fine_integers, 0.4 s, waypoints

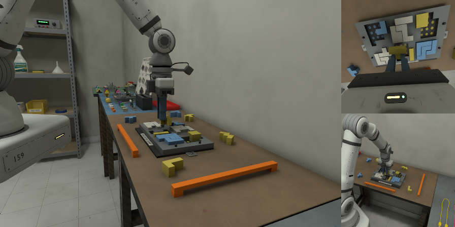R 494 162 72, 1 0 -100, 40 -92 0, 14. Camera 583 -454 221, -9 97 -22, 99 10 2
49398,16213,7180,30720,6464,135,1417

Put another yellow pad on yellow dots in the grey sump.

49540,14821,6380,30507,7476,143,1118
